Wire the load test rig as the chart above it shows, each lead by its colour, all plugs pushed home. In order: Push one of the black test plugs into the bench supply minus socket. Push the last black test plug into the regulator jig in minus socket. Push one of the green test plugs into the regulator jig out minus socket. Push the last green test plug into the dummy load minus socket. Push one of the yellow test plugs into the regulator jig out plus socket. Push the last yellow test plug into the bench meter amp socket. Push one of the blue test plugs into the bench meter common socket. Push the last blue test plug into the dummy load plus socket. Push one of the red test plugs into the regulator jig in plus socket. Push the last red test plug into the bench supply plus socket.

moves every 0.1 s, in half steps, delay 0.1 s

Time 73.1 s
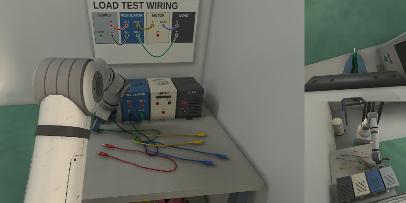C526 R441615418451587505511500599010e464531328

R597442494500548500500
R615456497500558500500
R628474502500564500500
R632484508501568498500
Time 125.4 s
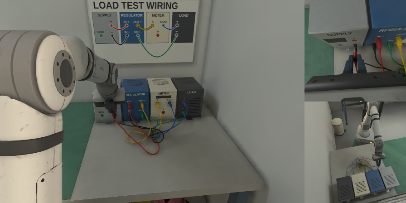C526 R460598425495587549599500510010e460519307

hold
hold
R500498506
R501498513
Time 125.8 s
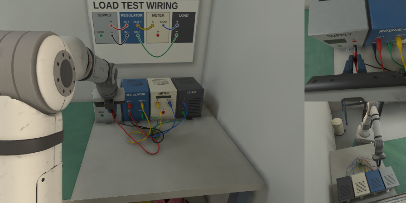C526 R460598425495587550600500510010e460519307

R501500520
R498500521
R498500523
R497500525
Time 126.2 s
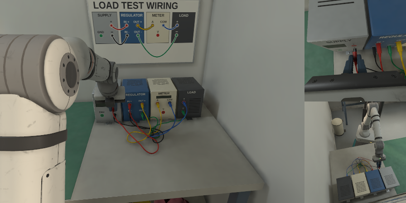C526 R460598429495587550600500510010e460520310

R496502526
R497500529
R498500527
R497502529
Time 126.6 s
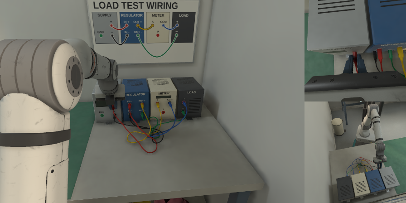C526 R459598433495587549600500510010e460522315

hold
hold
hold
R500500511
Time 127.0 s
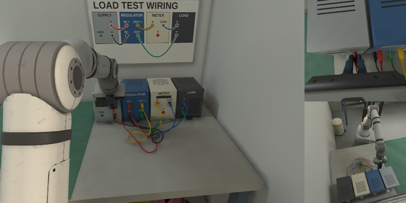C526 R459598433495588547600500510010e460523316

R501500498
R501500496
hold
hold
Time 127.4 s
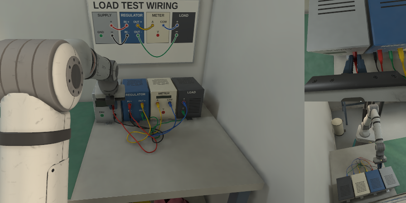C526 R459598433495587550599500510010e460522314

R501498496500502500512
hold
hold
hold
hold
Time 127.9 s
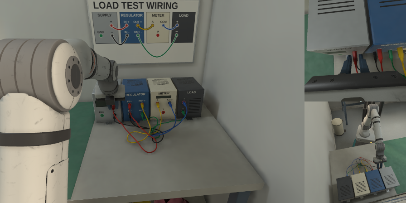C526 R459598432495587550600500509022e460522314

hold
R502482490
R509460478
R524436466
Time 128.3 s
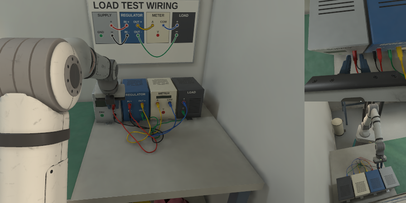C526 R459596431495587550600500509022e460522313

R539426459
R560424461
R574426464
R588436472
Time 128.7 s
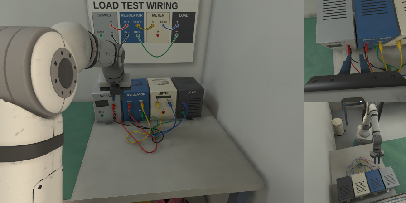C526 R468581423495586550600500509022e462517304

R593444476
R593454480
R587464485
R572474491
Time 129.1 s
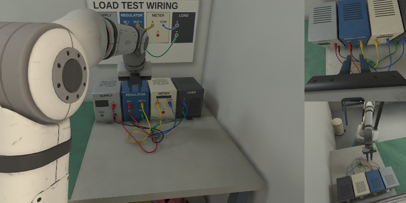C526 R486571419495586550600500509022e467516300

R553482495
R529490496
R511496498
hold
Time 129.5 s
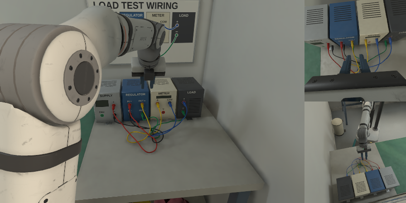C526 R496567417495587550600500509022e470517300

hold
hold
hold
hold
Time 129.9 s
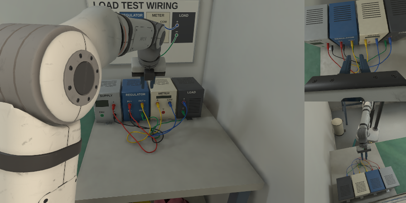C526 R496567417495587550600500509022e470517300

hold
hold
hold
hold
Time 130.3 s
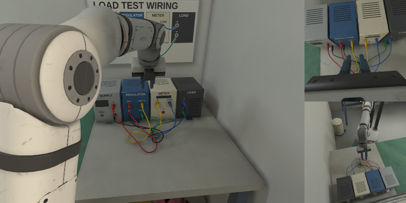C526 R496567417495587550600500509022e470517300

done
